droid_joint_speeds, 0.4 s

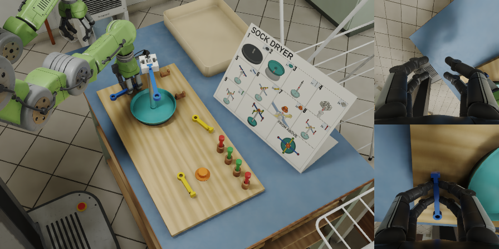R joints -42 26 32 21 152 94 -84, 474 154 33, 0 0 -100, 13 -99 0, 7, tips 18 -12 146, 18 11 146, -18 11 146, -18 -12 146. L joints 30 -25 60 78 120 147 -125, 383 375 152, 0 0 -100, 82 -58 0, 31, tips 19 24 147, 18 -24 147, -18 -24 147, -18 24 147. Torso joints 847. Base. Camera 190 -810 1108, 29 53 -80, 88 -47 0

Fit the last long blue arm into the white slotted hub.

[0.01, -0.13, 0.26, 0.05, -0.10, 0.23, -0.06, 1.00, 0.000, 0.000, 0.000, 0.000, 0.000, 0.000, 0.000, 0.000, 0.000, 0.000, 0.000, 0.000, 0.00, 0.00, 0.00, 0.00, 0.00, 0.00, 0.00, 0.75, 0.000, 0.000, 0.000, 0.000, 0.000, 0.000, 0.000, 0.000, 0.000, 0.000, 0.000, 0.000, 0.000, 0.000, 0.000, 0.000]
